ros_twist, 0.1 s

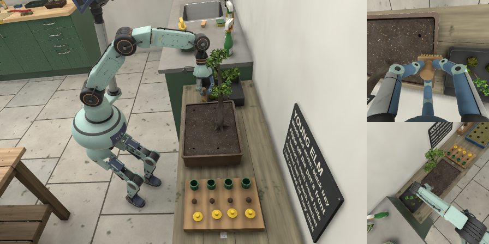R 520 221 170, 6 -20 -98, 12 97 -19, 20, tips 0 -17 146, 16 9 146, -16 9 147. Base. Camera 951 -704 911, -39 62 -68, 89 43 -12

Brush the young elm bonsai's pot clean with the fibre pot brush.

twist: {linear: {x: 0.000, y: 0.000, z: 0.000}, angular: {x: 0.00, y: 0.00, z: 0.00}}
gripper: {position: 0.005}
thumb: {thumb_x: 0.000, thumb_y: 0.000, thumb_z: 0.000}
index: {index_x: 0.000, index_y: 0.000, index_z: 0.000}
middle: {middle_x: 0.000, middle_y: 0.000, middle_z: 0.000}
cmd_vel: {linear: {x: 0.012, y: 0.005}, angular: {z: 0.00}}
